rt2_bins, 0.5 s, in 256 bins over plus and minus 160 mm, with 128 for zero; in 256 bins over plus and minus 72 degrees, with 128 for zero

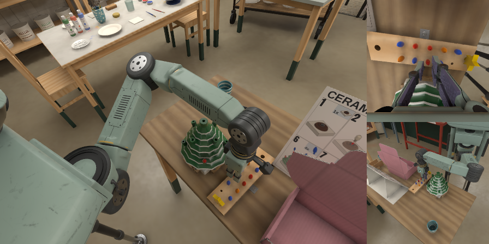R 487 -279 56, 0 1 -100, -98 18 1, 19. Base. Camera 217 -320 650, 49 40 -78, 51 -85 -11

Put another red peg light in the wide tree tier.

0 128 128 116 127 127 128 215 128 128 128
